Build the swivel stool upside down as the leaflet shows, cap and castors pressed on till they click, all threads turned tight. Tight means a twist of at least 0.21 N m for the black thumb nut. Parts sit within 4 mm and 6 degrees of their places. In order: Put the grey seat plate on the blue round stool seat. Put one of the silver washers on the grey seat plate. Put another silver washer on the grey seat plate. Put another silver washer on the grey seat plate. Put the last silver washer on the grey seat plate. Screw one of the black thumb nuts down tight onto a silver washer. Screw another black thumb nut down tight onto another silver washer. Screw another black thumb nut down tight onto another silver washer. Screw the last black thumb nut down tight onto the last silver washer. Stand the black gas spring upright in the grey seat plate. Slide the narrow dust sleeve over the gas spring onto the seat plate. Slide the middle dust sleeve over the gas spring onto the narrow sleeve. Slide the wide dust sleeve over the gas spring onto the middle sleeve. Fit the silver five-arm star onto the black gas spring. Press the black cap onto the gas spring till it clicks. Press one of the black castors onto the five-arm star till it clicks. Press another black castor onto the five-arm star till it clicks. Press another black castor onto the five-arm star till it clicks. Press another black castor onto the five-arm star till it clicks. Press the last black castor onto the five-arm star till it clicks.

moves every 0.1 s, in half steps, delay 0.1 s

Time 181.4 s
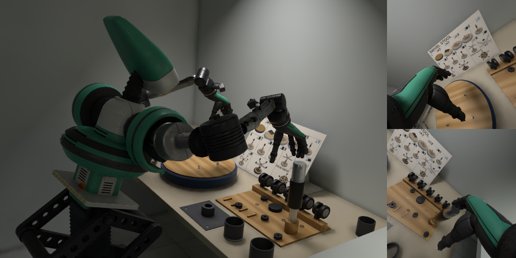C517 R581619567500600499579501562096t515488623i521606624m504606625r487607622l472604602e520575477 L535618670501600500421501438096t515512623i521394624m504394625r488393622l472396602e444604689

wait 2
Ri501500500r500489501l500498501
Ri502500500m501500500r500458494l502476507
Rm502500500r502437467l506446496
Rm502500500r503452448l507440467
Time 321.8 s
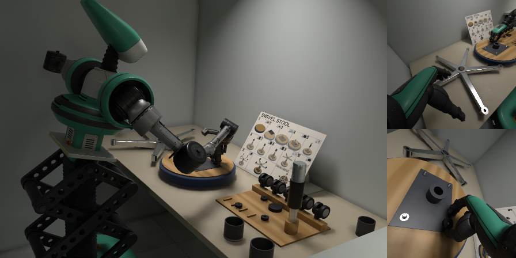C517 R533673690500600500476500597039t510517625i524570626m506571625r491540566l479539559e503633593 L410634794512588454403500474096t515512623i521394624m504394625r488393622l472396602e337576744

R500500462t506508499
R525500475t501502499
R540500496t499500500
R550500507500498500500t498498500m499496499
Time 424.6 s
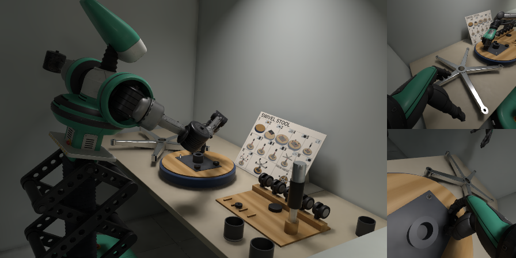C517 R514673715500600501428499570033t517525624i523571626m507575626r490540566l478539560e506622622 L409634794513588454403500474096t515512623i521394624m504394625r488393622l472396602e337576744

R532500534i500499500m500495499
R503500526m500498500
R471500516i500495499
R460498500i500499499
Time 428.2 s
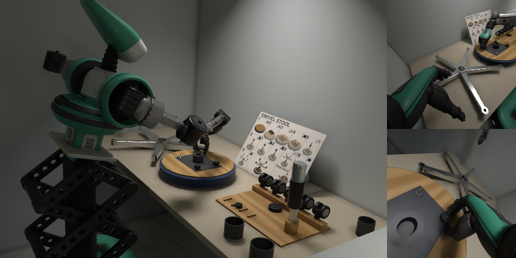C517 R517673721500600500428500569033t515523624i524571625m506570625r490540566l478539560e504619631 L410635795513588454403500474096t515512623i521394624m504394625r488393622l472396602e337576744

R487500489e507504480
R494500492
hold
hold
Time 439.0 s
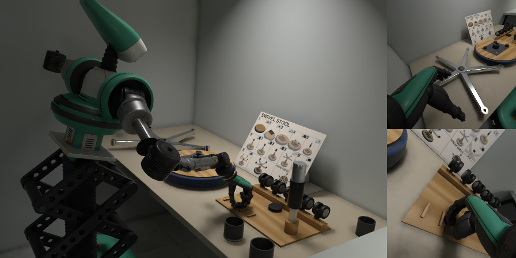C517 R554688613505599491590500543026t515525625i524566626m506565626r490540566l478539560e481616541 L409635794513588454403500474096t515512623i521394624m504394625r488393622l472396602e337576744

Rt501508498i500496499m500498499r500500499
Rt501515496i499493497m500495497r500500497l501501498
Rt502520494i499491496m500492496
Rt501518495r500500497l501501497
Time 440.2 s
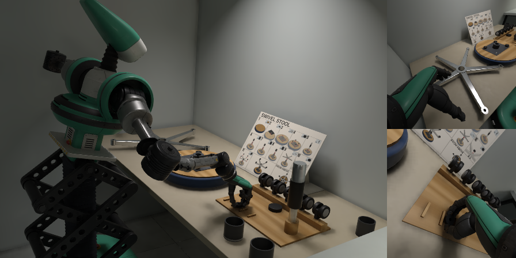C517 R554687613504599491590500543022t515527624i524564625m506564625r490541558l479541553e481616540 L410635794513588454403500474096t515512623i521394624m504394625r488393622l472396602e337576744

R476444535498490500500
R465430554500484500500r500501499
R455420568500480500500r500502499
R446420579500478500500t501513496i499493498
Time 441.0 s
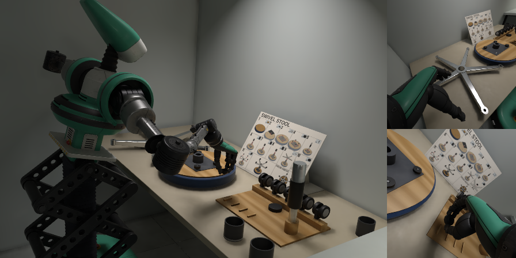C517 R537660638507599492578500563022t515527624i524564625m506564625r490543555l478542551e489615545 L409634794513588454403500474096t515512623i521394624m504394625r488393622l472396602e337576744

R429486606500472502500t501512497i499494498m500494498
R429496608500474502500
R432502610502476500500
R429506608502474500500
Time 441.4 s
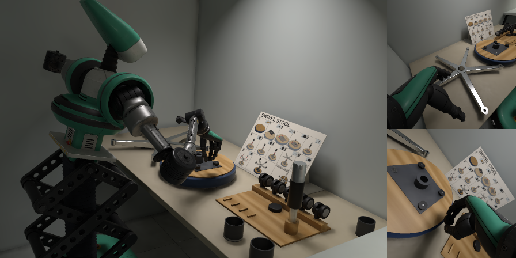C517 R523657661508599493563501578022t515527624i524564626m506564625r490543555l478542551e494630563 L410634794512588454403500474096t515512623i521394624m504394625r488393622l472396602e337576744

R429508608500472500500t501513497i498493498m500493497
R431514608500470500500
R431520606502468502500t502515496i498492498m500492497
R437522593502470502500t502517495i499491497
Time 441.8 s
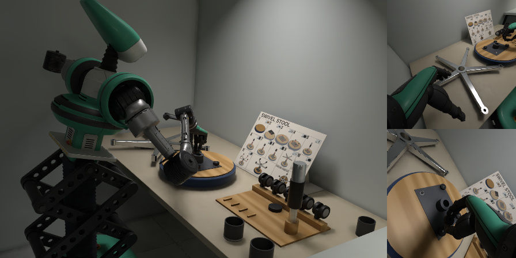C517 R508658684510599494546501589022t515527624i524564625m506564625r490543555l478542551e496639585 L410634794512588454403500474096t515512623i521394624m504394625r488393622l472396602e337576744

R446524581502476502500t502518495
R465524554502484500500
R481524529502492500500m499492497
R495516510
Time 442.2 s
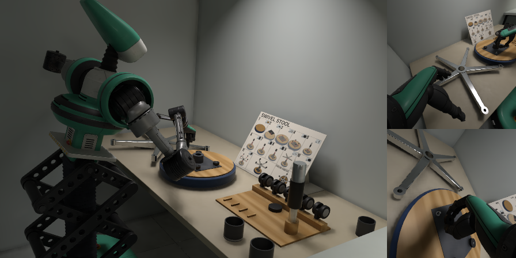C517 R496663701510599496529501596022t515527624i524564625m506564625r490543555l478542551e494642599 L409635795513588454403500474096t515512623i521394624m504394625r488393622l472396602e337576744

Rt501512497i499494499m500494498
hold
hold
hold
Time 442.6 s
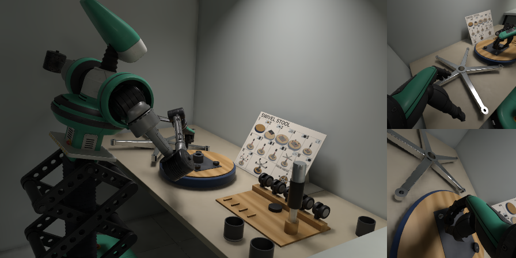C517 R495665702510599497528500596022t515527624i524564626m506564625r490543555l478542551e493643600 L410634794513588454403500474096t515512623i521394624m504394625r488393622l472396602e337576744

hold
hold
R494504508
R491510518
R491514518
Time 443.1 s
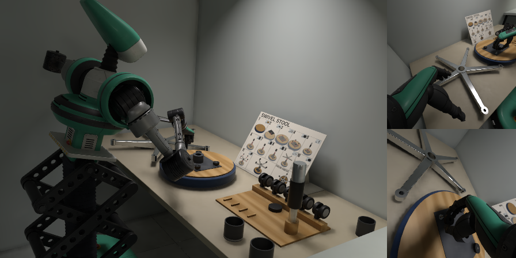C517 R495666704510599497528500596022t515527624i524564626m506564625r490543555l478542551e493643600 L410634794513588454403500474096t515512623i521394624m504394625r488393622l472396602e337576744

R493516514
hold
R498504502
hold
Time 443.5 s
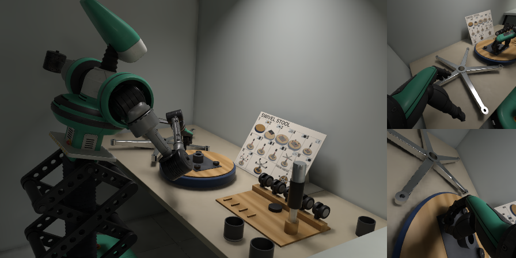C517 R493668706510599497528500596022t515527624i524564626m506564625r490543555l478542551e492644603 L410635794513588454403500474096t515512623i521394624m504394625r488393622l472396602e337576744

hold
hold
R500504498
R500508498
R500512500
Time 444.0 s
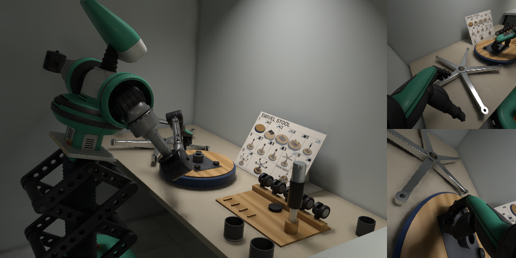C517 R493669706510599497528500596022t515527624i524564626m506564625r490543555l478542551e492644602 L410635794513588454403500474096t515512623i521394624m504394625r488393622l472396602e337576744

R500512500
R500512500
R500510498
R502506498
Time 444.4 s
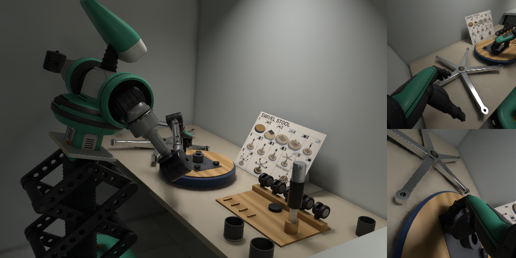C517 R493671706510599497528500596022t516527624i524564626m506564625r490543555l478542551e491645602 L409635794513588454403500474096t515512623i521394624m504394625r488393622l472396602e337576744

Rt501515496i498493497m500493497
R500500500500500500500t501517495i498491497m499492497
Rt501518495
hold
Rm500492497
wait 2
R502500500498516500500t501515496i499492498m500493497
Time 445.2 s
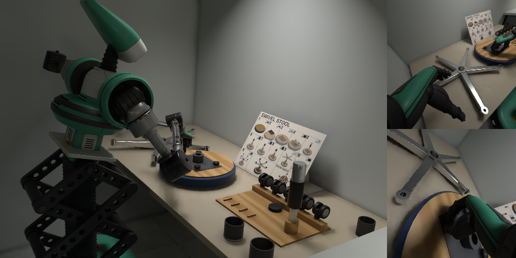C517 R493671706510599497528500596022t515527624i524564625m506564625r490543555l478542551e491645602 L409635794513588454403500474096t515512623i521394624m504394625r488393622l472396602e337576744

R502500500498534500500t501513497i499494498m500494498
R502502500500542500500
R502502500500542500500
R502502500500540500500
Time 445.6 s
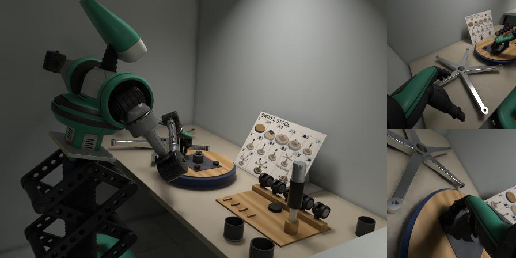C517 R493671706509599495549500587022t515527624i524564625m506564625r490543555l478542551e488647605 L409635794513588454403500474096t515512623i521394624m504394625r488393622l472396602e337576744

R502502500498540500500t501516496i498493498m500493497
R502502500498540498500t502518495i498492498
R502502500498538498500m500492497
R502502500500526500500t502519495
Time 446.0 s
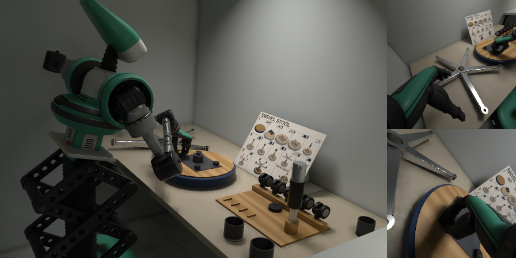C517 R493671706507599492572500569022t515527624i524563625m506563625r490543555l478542551e483649610 L409635794513588454403500474096t515512623i521394624m504394625r488393622l472396602e337576744

hold
hold
R500500500
hold
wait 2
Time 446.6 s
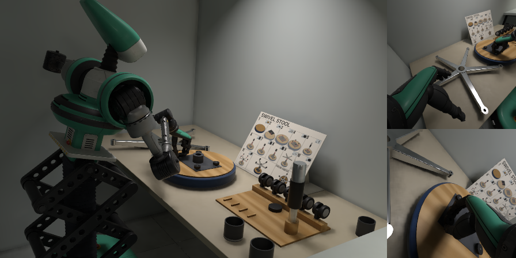C517 R493671706506599492578500563022t515527625i524564625m507563625r490543555l478542551e481649613 L410635794513588454403500474096t515512623i521394624m504394625r488393622l472396602e337576744

R500500500
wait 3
Rt502518495m499493497
R502502500500496500500t501508498i499496499m500496499
R502504500500492500500t500499500i500501500m501500500
R502504500500490500500m500501500
R502504502500490500500t500499500i500502500m500502500
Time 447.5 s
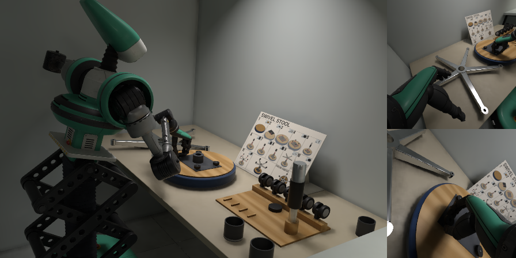C517 R493671706507599492575500566025t515525625i524564625m507564625r490543555l478542551e481649612 L409634794513588454403500474096t515512623i521394624m504394625r488393622l472396602e337576744

R499504514500492500500t500499500i500502500m500503500
R491502520500492502500t500498500i500504500m500504500
R478500507500490502500t500499499i500505500m500505500r500499502l500500502
R471498487500490500500r500498506l501498505
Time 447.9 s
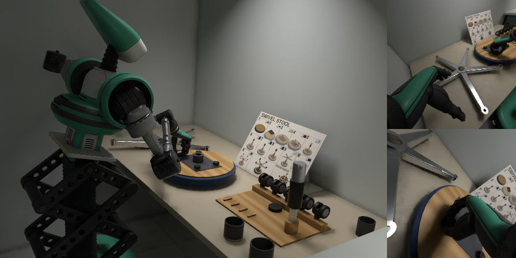C517 R492672709506599492571501571031t515522625i524568625m507568625r490543556l478542551e481649613 L410635794513588454403500474096t515512623i521394624m504394625r488393622l472396602e337576744

R491498474500492500500t500501500r500498504l500499503
R518500467500492500500r500497504l501498505
R534500464500490502500m499496499r500498504
R539500470500490502500m499495499
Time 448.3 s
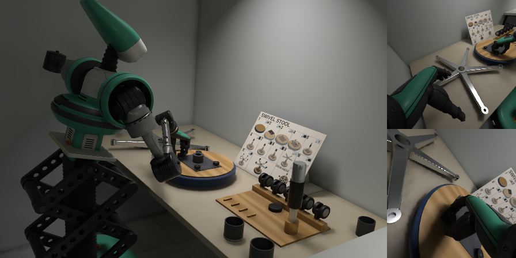C517 R492672704507600493566500575036t515522624i524574626m507573626r490540562l479539557e482649608 L409635795513588453403500474096t515512623i521394624m504394625r488393622l472396602e337576744

R532500502500492502500r500500502l500500502
R520500535500492500500i499495499m500500501r500500502
R498498544500492500500i500499500m500501500r500501501
R480500531500492500500r500501501
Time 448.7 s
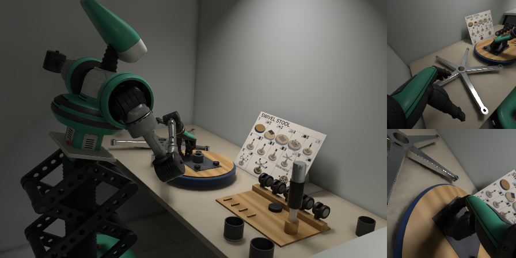C517 R498672706507600493561501580033t515522625i523570625m506571625r490539565l479539559e485648607 L410634794513588454403500474096t515512623i521394624m504394625r488393622l472396602e337576744

R471498524502490500500r500501501e501498518
R467498520502490502500t507505500e499498512
R466498498502492502500t508509499e496502492
R471498471500492500500t506510499
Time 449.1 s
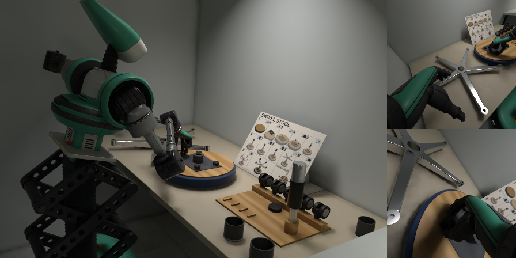C517 R492672710507600494555502584038t514518625i524571625m506571625r490540566l479539560e485648611 L410634794513588454403500474096t515512623i521394624m504394625r488393622l472396602e337576744

R498502460500492500500t502504499
R526500467500490502500t499499500
R543500470500492502500
R543500478500492500500m500495500
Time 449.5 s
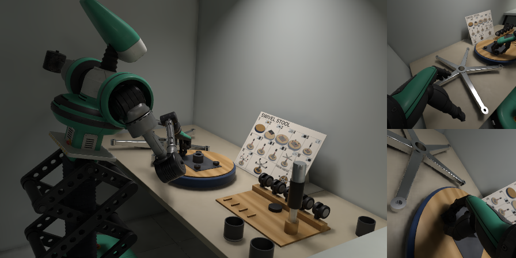C517 R492672704506600495549502587035t516524624i525574626m507574625r490540566l479539560e486648604 L409635795513588454403500474096t515512623i521394624m504394625r488393622l472396602e337576744

R530500508500492500500t499499500m500498500
R512500539500492502500i499495499
R490498543500492502500i500499500
R475500527500490500500
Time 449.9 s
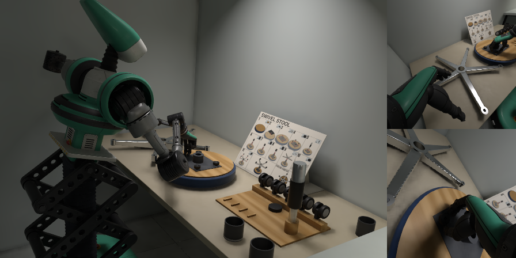C517 R497672707506600495544502590033t515522624i524570625m506570625r490540566l479539560e488646604 L410634794513588454403500474096t515512623i521394624m504394625r488393622l472396602e337576744

R467498518502490500500m500501500
R463498512502490500500t506505500
R465498490500492500500t508509500
R478500467500492500500t506510500
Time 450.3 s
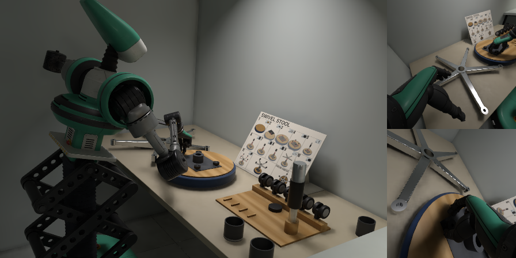C517 R492672710507600495538502592040t512516624i524571626m506571625r490540566l479539560e487646607 L410634794513588454403500474096t515512623i521394624m504394625r488393622l472396602e337576744

R504500462500492502500t502503500
R531500472500490502500t499499500
R547500480500490502500t498498500m499495499
R549500487500492500500m499494499
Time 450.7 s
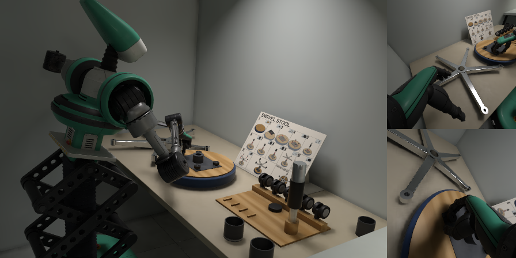C517 R493672704506600496530502595035t516524624i525573626m507574626r490540566l479539560e489646601 L409635795513588454403500474096t515512623i521394624m504394625r488393622l472396602e337576744

R531500512500492500500
R504500540500492500500i498495499m501500500
R482498541500492500500i499499500m500501500
R469498524500492500500m500501500e501498520
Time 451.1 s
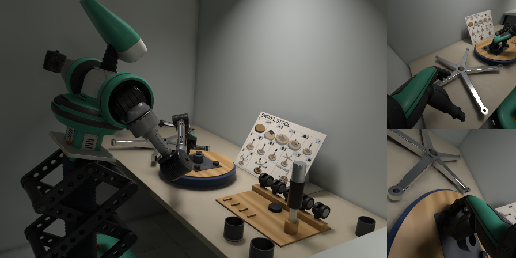C517 R497672708506600496525502597033t515523624i523570625m506570625r490540566l479539560e491644602 L410634794513588454403500474096t515512623i521394624m504394625r488393622l472396602e337576744

R462498510502490502500
R460498504502490502500t506505500
R469498484500492502500t508508500
R484500463500492500500t507509499
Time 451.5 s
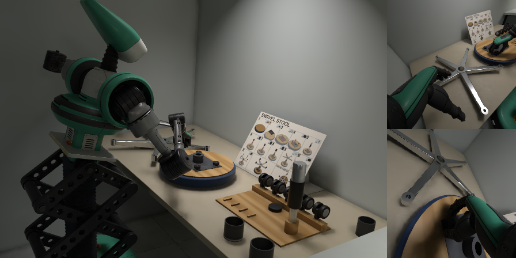C517 R491672709506600497519502598039t511517625i523570626m506571625r490540566l479539560e491644605 L410634794512588454403500474096t515512623i521394624m504394625r488393622l472396602e337576744

R512500463500492500500t502503500
R537500480500490502500t499500500
R552500497500492502500t498498500m500495499
R549500510500492500500m500494499
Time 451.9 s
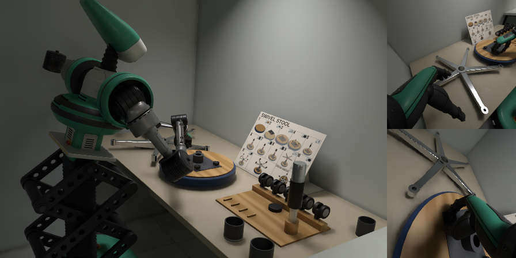C517 R493672704505600497511502599035t516524624i524573626m506573626r490540566l479539560e492643599 L409635794513588454403500474096t515512623i521394624m504394625r488393622l472396602e337576744

R532498508t499499500i500496499m500498500
Rm500501500
Ri501500500m500501500
Ri500501500
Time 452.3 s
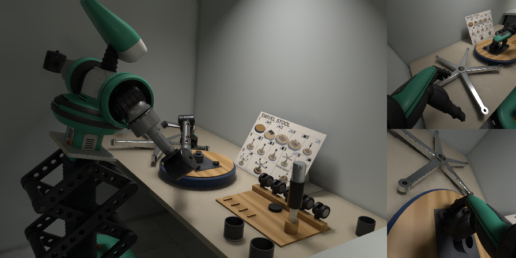C517 R499672705506600497509502600033t515523624i524570625m506571625r490540566l479539560e495641599 L410635794513588454403500474096t515512623i521394624m504394625r488393622l472396602e337576744

R500500500
hold
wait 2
R491496514500496500500
R479494529500492502500
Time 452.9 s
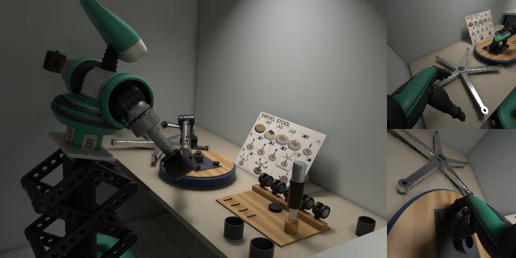C517 R499672705506600497508502600033t515523624i524571625m506571625r490540566l479539560e495642599 L410635794513588454403500474096t515512623i521394624m504394625r488393622l472396602e337576744

R471496525500490502500
R466500510500492500500
R460500502500492500500
R458498498500490502500t506506500
